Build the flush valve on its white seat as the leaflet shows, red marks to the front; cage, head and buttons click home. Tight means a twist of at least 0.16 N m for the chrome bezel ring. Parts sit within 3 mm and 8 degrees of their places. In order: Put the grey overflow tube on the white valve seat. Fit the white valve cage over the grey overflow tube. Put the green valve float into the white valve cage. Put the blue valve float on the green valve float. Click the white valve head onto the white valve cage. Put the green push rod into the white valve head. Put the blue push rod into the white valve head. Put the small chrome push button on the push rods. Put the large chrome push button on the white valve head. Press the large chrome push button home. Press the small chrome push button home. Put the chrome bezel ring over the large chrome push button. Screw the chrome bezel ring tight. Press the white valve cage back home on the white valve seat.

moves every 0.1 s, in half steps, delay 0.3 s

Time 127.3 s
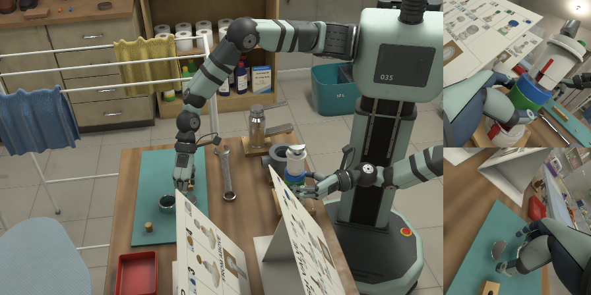C539 R463723478500600500474500403040t512503605i512575605m505537563r491534555e508625527 L542716476409508541541501591052t516492605i520427607m506428605r491463547e648679462

R500528500t500503500i500497500
R500514500t500503500i500495500
Rt500503500
Rt500504500i500495500
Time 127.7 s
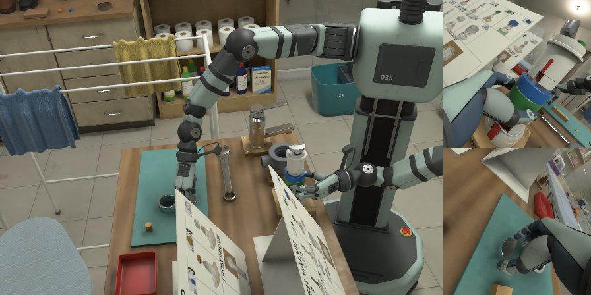C539 R464731478500600500474500403033t512507605i512569606m505537563r491534555e507632526 L542716476409508541541501591052t516492605i520427607m506428605r491463547e648679462

Rt500504500i500497500
Ri501496500
Rt501507499i501491498m500500498r500500498
Rt501511499i501487498m500500497
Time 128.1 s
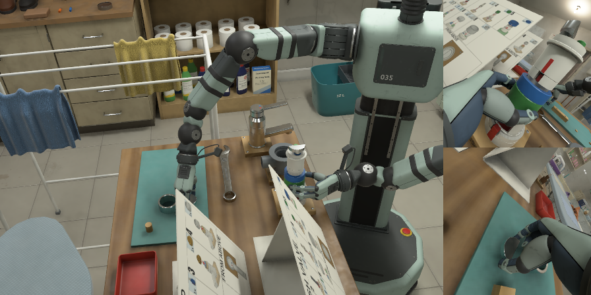C539 R464732478500600500474500403029t512509605i512565606m505537563r491534555e507633525 L542716476409508541541501591052t516492605i520427607m506428605r491463547e648679462

Rr500500497
R500498500t500513499i501488498m500500497
R500488500r500500498
R503476501m500500497r500500498
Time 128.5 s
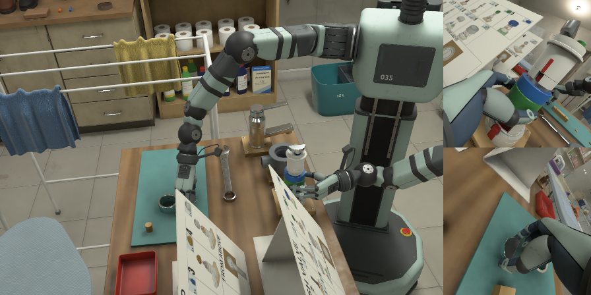C539 R464732478500600500474500403027t513510605i513563605m505537560r491534554e507633525 L542716476409508541541501591052t516492605i520427607m506428605r491463547e648679462

R512456499500494500500
R522442500500484500500m500500497r500500498
R536440499500474500500
R549448500500466500500m500500498r500501498
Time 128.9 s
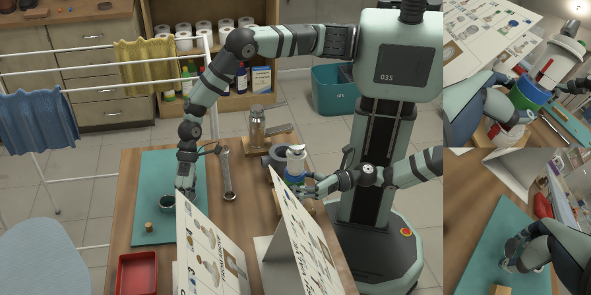C539 R464729478500600500474500403027t512510605i512563605m505537557r491534551e507631526 L542716476409508541541501591052t517492605i520427607m506428605r491463547e648679462

R553454500500462500500
R553456500500462500500t501513499m500501498r500501498
R553456500502462499500
R555454498502460499500
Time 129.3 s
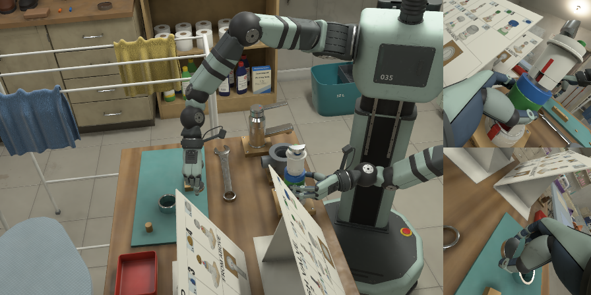C539 R472717478500600500494500400027t512510605i512563605m505537554r491534549e510620526 L542716476409508541541501591052t517492605i520427607m506428605r491463547e648679462

R554456501501460497500
R554456501499462498500
R553456500500462500500
R555454498500462500500
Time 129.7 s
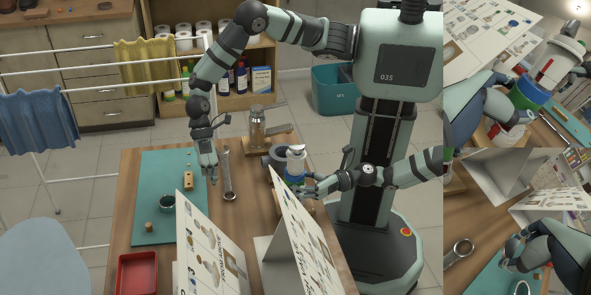C539 R483707478500600500522500402027t512510605i512563605m505538553r491535547e514612526 L542716476409508541541501591052t517492605i520427607m506428605r491463547e648679462

R553456500502462499500
R553456500502462499500
R553456500499462498500
R553456500499462498500
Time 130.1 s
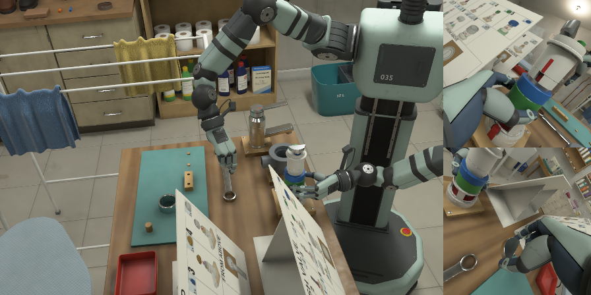C539 R495698478499600500548500412027t512510605i512563605m505538553r491535547e519605524 L542716476409508541541501591052t517492605i520427607m506428605r491463547e648679462

R553456500502460499500
R554456501502460499500
R553454500500462500500
R553454500500462500500
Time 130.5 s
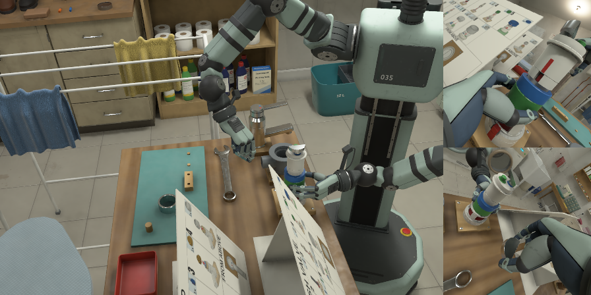C539 R506689478500600500570500429027t512510605i512563605m505538553r491535547e525599523 L542716476409508541541501591052t517492605i520427607m506428605r491463547e648679462

R553456500502462499500
R553456500501462497500
R553456500499462498500
R553456500500462500500
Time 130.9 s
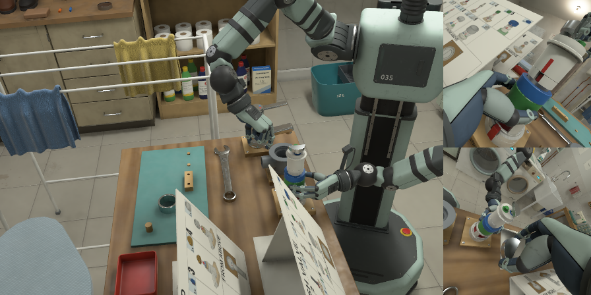C539 R517679478499600500587501451027t512510605i512563605m505538553r491535547e531594522 L542716476409508541541501591052t517492605i520427607m506428605r491463547e648679462

R552460501500462500500
R550468502502462499500
R544492501502468499500
R536520499500474500500
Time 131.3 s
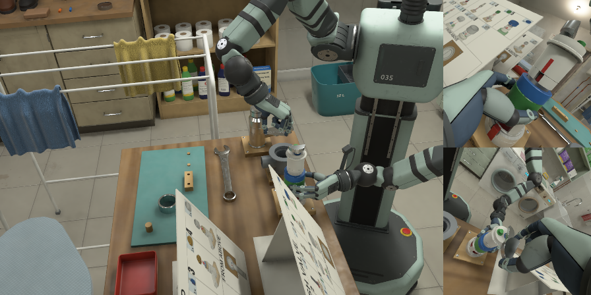C539 R528670477500600500597500476027t512510605i512563605m505538553r491535547e537589522 L542716476409508541541501591052t516492605i520427607m506428605r491463547e648679462

R526540499499480498500
R520548501501486497500
R511542502500492500500
R504532502500494500500
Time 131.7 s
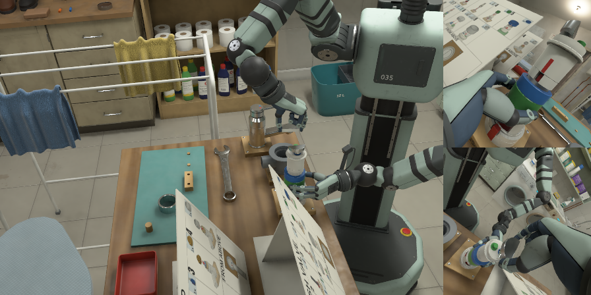C539 R537670478499600500600501499027t512510605i512563605m505538553r491535547e543588518 L542716476409508541541501591052t516492605i520427607m506428605r491463547e648679462

R501516502
hold
hold
hold
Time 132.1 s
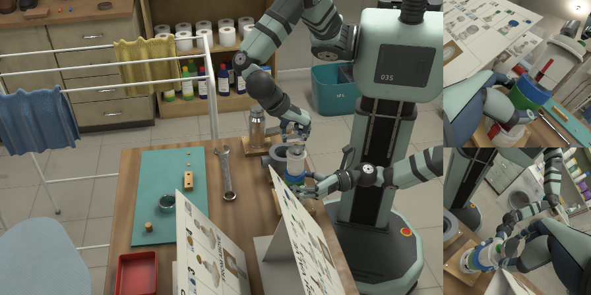C539 R540678478500600500600500505027t512510605i512563605m505538553r491535547e545591512 L542716476409508541541501591052t517492605i520427607m506428605r491463547e648679462

hold
hold
R497500499
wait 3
R501504502499498503500
R504506502499496503500
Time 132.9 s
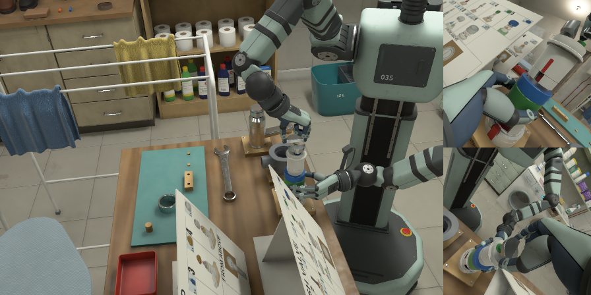C539 R540678478500600500600500505027t512510605i512563605m505538553r491535547e545592512 L542716476409508541541501591052t517492605i520427607m506428605r491463547e648679462

R506512501499496503500
R503516501498496501500
R501518502
R498516501
R498510501
